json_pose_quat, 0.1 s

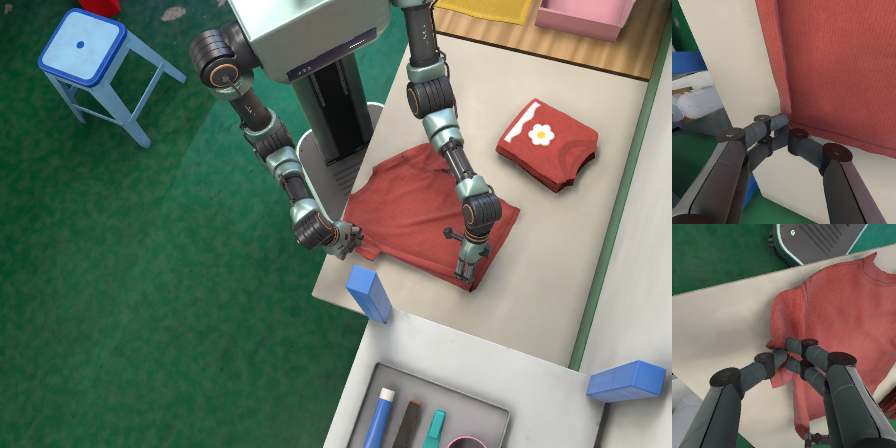R 451 -154 62, 1 30 -96, -57 79 24, 0, tips 0 -5 143, 12 7 145, -12 6 145. L 662 69 52, 35 -31 -88, -41 79 -45, 0, tips 0 0 142, 12 -4 146, -12 0 144. Base. Camera 958 -151 1695, -33 -1 -94, 42 89 -16
{"right": {"position": [0.451, -0.154, 0.062], "rotation": [0.050, -0.292, 0.945, 0.141], "gripper": 0.000, "thumb": [0.000, -0.005, 0.143], "index": [0.012, 0.007, 0.145], "middle": [-0.012, 0.006, 0.145]}, "left": {"position": [0.662, 0.069, 0.052], "rotation": [0.132, -0.248, 0.938, -0.203], "gripper": 0.000, "thumb": [0.000, 0.000, 0.142], "index": [0.012, -0.004, 0.146], "middle": [-0.012, 0.000, 0.144]}, "base": [0.000, 0.000, 0.000]}

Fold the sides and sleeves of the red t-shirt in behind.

{"right": {"position": [0.443, -0.144, 0.071], "rotation": [0.061, -0.292, 0.941, 0.159], "thumb": [0.000, 0.012, 0.132], "index": [0.012, -0.009, 0.138], "middle": [-0.012, -0.009, 0.138]}, "left": {"position": [0.659, 0.074, 0.050], "rotation": [0.140, -0.243, 0.933, -0.224], "thumb": [0.000, -0.015, 0.132], "index": [0.012, 0.013, 0.136], "middle": [-0.012, 0.012, 0.137]}}
